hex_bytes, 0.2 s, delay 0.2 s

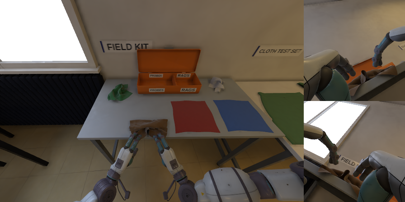R 39 637 273, -38 44 81, -19 -90 39, 87, tips 21 4 153, 30 112 155, 6 112 155. L -87 631 275, 39 42 82, -18 91 -38, 85, tips 21 -5 153, 30 -111 155, 5 -111 154. Base. Head 0 45. Camera 1446, 0 71 71, 100 0 0

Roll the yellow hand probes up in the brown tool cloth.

7DD8128307ED8038064578008008008007EF7FD8008008007E17F082D80F7FE80452F7FE7DC80080080080080080E800800800800800800
